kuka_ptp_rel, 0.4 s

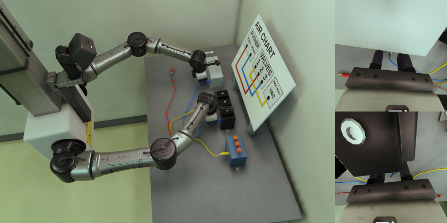R joints 85 8 -91 57 80 -81 55, 677 -32 54, 15 -1 -99, -9 -100 0, 35. L joints 93 28 -106 61 95 -71 28, 699 242 53, 15 -1 -99, -8 -100 0, 36. Torso joints 280. Base. Camera 463 -695 1141, 0 58 -81, 98 -17 -12

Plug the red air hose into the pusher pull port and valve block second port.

R: PTP_REL {A1 4.16, A2 2.15, A3 -0.09, A4 7.32, A5 1.94, A6 -5.00, A7 17.74}
L: PTP_REL {A1 4.98, A2 3.11, A3 -0.26, A4 7.98, A5 -0.85, A6 -4.27, A7 17.81}
SET_torso({t1 -5.4})
